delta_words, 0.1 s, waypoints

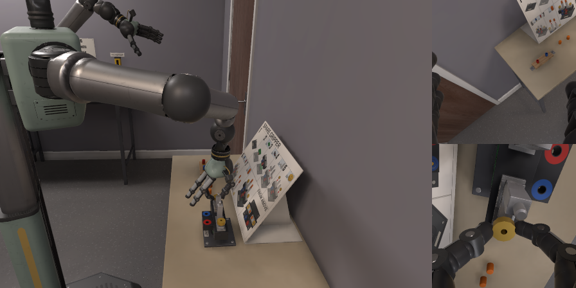R 22 553 806, -4 100 -1, -92 -4 -39, 19, tips 0 -20 144, 23 95 135, 0 17 145, -23 95 136. L -296 130 1352, 80 57 -20, -47 38 -80, 126, tips 0 76 145, 23 -74 147, 0 -74 147, -23 -74 147. Camera 657, 1 41 91, 100 -3 0

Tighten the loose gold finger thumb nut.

R up 2 cw 27 close 15t500510497i500496504m500485495r500495503 L left 1
